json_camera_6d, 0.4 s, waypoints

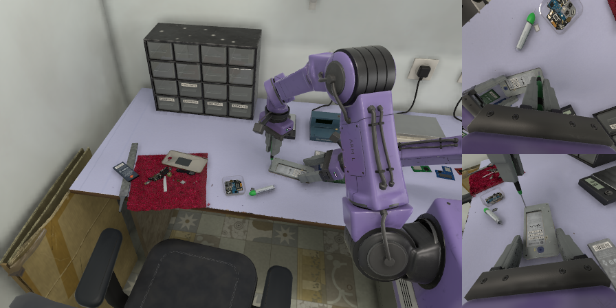R 240 52 1042, -77 20 60, 37 -62 69, 68. L 130 -15 1003, 0 74 67, -64 -52 57, 13. Camera 756, 0 -74 -67
{"right": {"position": [0.240, 0.052, 1.042], "rotation": [-0.516, -0.756, -0.403, 0.374, -0.622, 0.688], "gripper": 0.068}, "left": {"position": [0.130, -0.015, 1.003], "rotation": [-0.770, 0.429, -0.472, -0.638, -0.516, 0.572], "gripper": 0.013}}

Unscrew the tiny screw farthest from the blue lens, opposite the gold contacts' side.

{"right": {"position": [0.240, 0.052, 1.042], "rotation": [-0.516, -0.755, -0.404, 0.373, -0.623, 0.688], "gripper": 0.059}, "left": {"position": [0.130, -0.014, 1.005], "rotation": [0.278, 0.640, -0.716, -0.961, 0.186, -0.207], "gripper": 0.000}}
